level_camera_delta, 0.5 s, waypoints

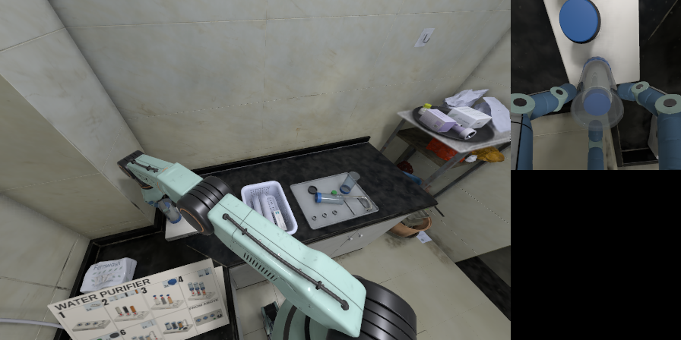R -396 654 392, -1 100 0, -42 0 -91, 52, tips 0 -33 146, 30 18 147, -29 17 147. Base. Head -16 48. Camera 827, 0 74 67, 100 0 0

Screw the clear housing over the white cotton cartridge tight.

R500500501500543501482t500511496i482489493m517491493 B500500500
